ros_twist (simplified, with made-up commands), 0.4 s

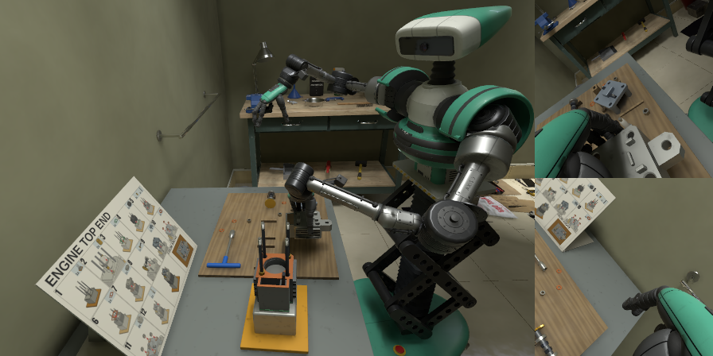R 508 -245 321, 0 1 -100, 98 17 0, 96, tips 15 -13 123, 23 104 125, 6 106 125, -10 40 66, -22 39 59. L 454 114 114, -9 2 -100, 20 98 0, 88, tips 15 3 124, 20 -100 125, 4 -100 126, -13 -100 121, -27 -94 107. Base. Camera 656 871 646, -10 -89 -44, -99 13 -4

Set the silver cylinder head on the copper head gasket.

right_twist: {linear: {x: 0.000, y: 0.000, z: 0.000}, angular: {x: 0.00, y: 0.00, z: 0.00}}
right_gripper: {position: 0.096}
right_thumb: {thumb_x: 0.000, thumb_y: 0.000, thumb_z: 0.000}
right_index: {index_x: 0.000, index_y: 0.000, index_z: 0.000}
right_middle: {middle_x: 0.000, middle_y: 0.000, middle_z: 0.000}
right_ring: {ring_x: 0.000, ring_y: 0.000, ring_z: 0.000}
right_little: {little_x: 0.000, little_y: 0.000, little_z: 0.000}
left_twist: {linear: {x: 0.001, y: -0.001, z: 0.226}, angular: {x: 0.00, y: 0.00, z: 0.00}}
left_gripper: {position: 0.073}
left_thumb: {thumb_x: 0.000, thumb_y: 0.000, thumb_z: 0.000}
left_index: {index_x: 0.000, index_y: 0.000, index_z: 0.000}
left_middle: {middle_x: 0.000, middle_y: 0.000, middle_z: 0.000}
left_ring: {ring_x: 0.000, ring_y: 0.000, ring_z: 0.000}
left_little: {little_x: 0.000, little_y: 0.000, little_z: 0.000}
cmd_vel: {linear: {x: 0.000, y: 0.000}, angular: {z: 0.000}}
